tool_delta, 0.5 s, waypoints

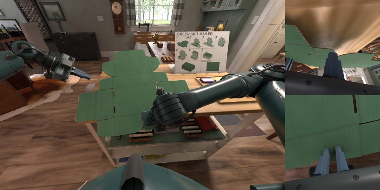R 45 351 243, -8 89 44, 98 0 18, 16. L -275 236 428, 68 66 33, -4 -42 90, 0. Base. Camera 1202, 0 64 77, 100 0 0

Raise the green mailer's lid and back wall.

R498500502500499500499 L562556550494452448501 B500500500
